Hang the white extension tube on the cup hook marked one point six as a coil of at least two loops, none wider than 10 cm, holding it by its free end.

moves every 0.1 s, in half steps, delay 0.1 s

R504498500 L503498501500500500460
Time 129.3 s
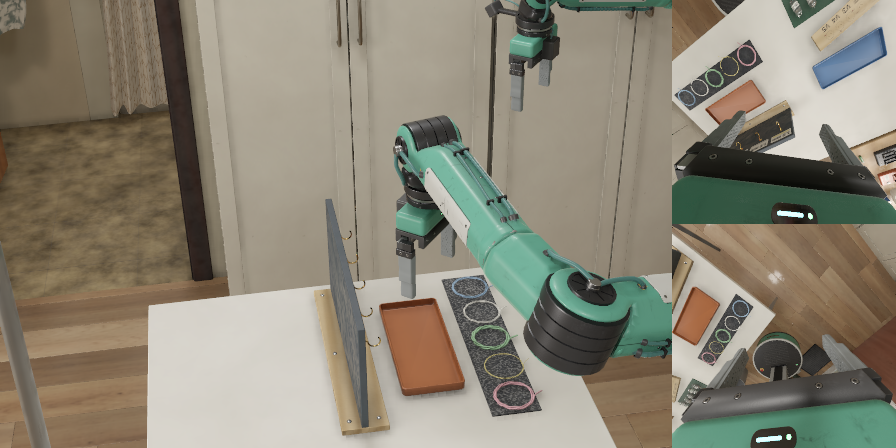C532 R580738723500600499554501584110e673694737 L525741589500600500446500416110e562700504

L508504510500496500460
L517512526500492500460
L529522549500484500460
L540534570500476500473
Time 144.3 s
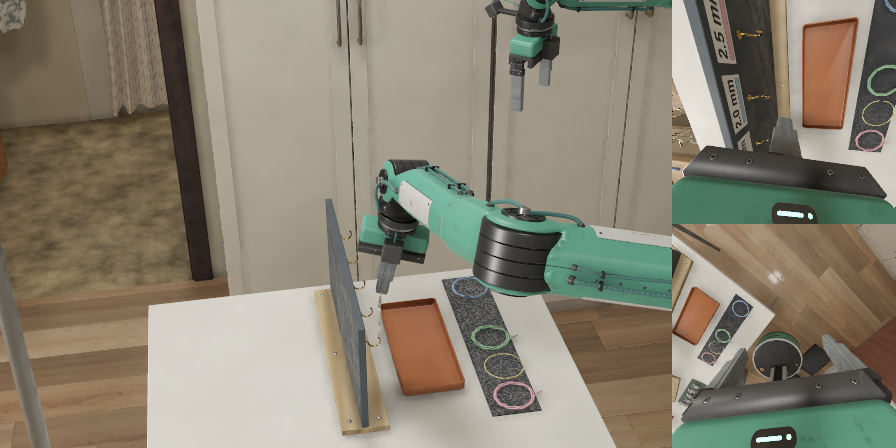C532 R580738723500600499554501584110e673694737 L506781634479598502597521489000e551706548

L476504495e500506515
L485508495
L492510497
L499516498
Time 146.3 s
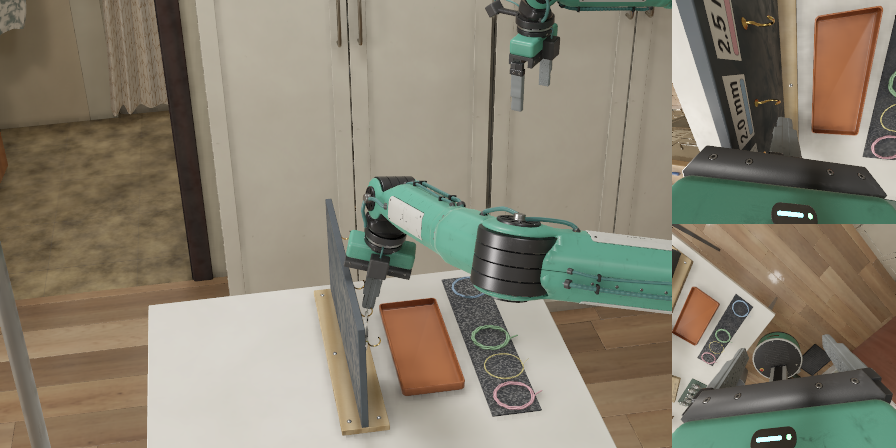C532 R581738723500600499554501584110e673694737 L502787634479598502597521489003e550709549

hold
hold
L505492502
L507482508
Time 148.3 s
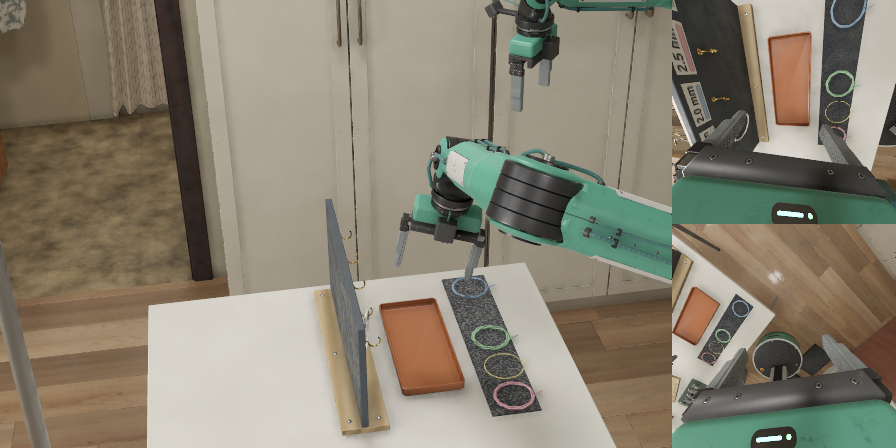C532 R581738723500600499554501584110e673694737 L530775639479598502597521489110e556688551

hold
hold
hold
hold
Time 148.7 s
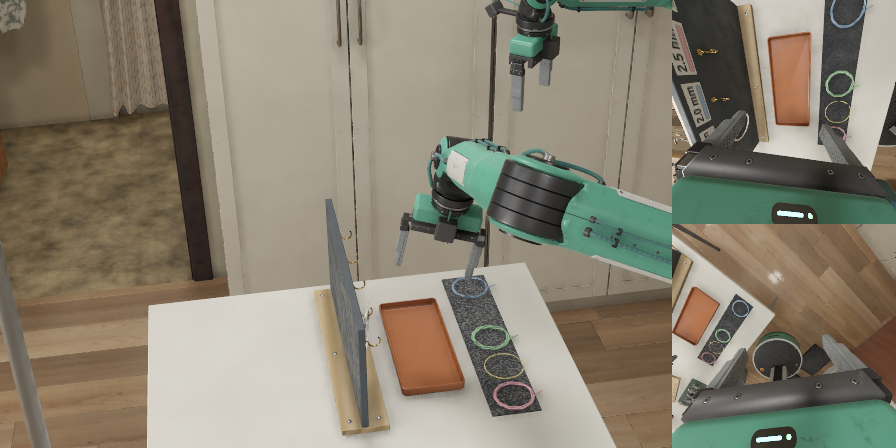C532 R581738723500600499554501584110e673694737 L530775639479598502597521489110e556688551

hold
hold
hold
hold
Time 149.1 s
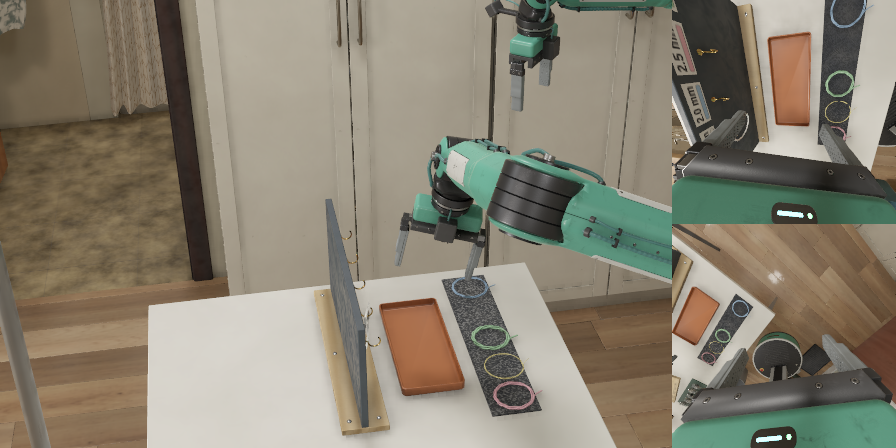C532 R581738723500600499554501584110e673694737 L530775639479598502597521489110e556688551

done
